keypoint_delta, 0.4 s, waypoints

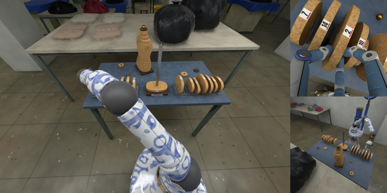R -289 534 568, -2 81 59, 100 0 4, 16, tips 0 -21 146, 12 9 144, -9 8 145. Base. Head -7 49. Camera 644, 0 75 66, 100 0 0

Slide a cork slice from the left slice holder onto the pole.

R506463505510500500478501499t500521490i488488492m514486489 B500500500 E500500
